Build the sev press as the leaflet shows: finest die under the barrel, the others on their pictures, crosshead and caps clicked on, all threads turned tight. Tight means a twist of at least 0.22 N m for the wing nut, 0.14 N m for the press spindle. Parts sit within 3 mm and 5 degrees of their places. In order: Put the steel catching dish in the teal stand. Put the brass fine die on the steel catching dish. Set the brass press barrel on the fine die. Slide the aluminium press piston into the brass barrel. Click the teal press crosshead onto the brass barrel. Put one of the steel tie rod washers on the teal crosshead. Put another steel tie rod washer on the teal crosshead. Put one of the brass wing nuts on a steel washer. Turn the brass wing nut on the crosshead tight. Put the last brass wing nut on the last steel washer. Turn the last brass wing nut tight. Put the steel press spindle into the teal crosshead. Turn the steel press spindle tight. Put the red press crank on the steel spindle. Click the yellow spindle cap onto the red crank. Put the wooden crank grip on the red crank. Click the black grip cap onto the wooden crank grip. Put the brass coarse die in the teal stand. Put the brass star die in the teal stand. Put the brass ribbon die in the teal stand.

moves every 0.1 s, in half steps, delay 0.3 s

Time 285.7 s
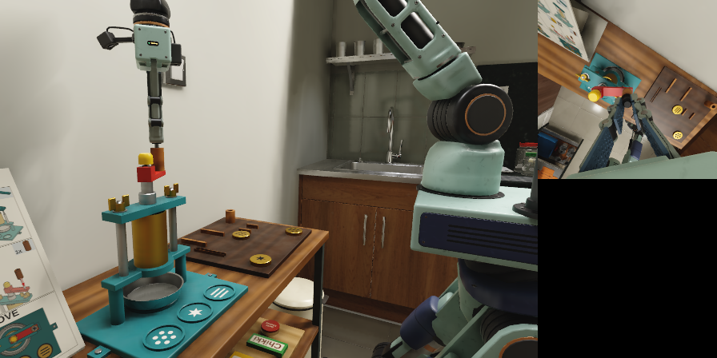C509 R446504409499600498465502594017e534428406

hold
R500504500
R500508500
R500510500
R500514500
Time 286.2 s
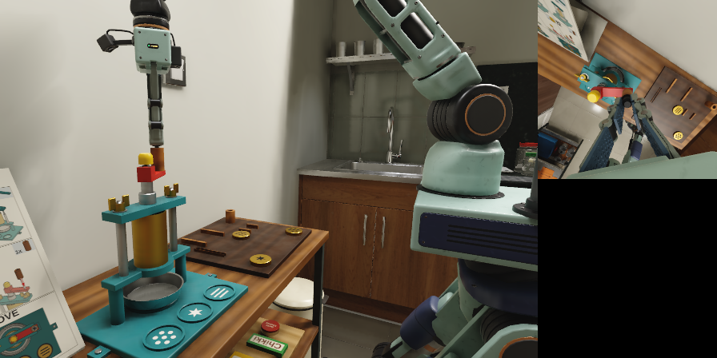C509 R446505409499600498465501594017e534428406

R500518500
R500522500
R500526500
R500528500
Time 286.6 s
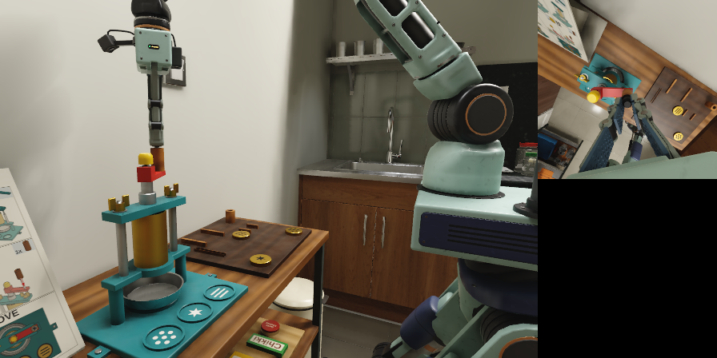C509 R446505410498600498465501594017e534428406

hold
hold
R500522500
R500518500
R500512500
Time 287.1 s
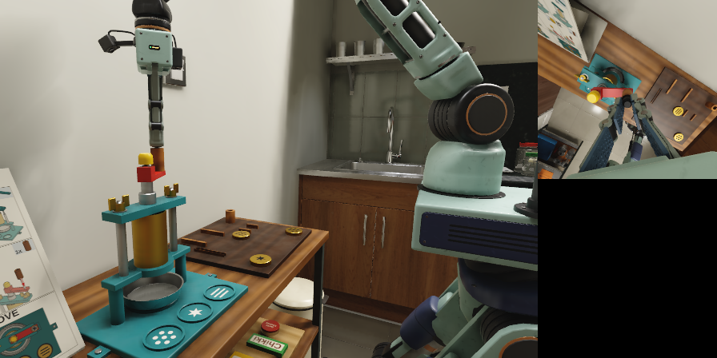C509 R446505409498600498465501594017e534428406

R500508500500500498500
R500506500
hold
hold
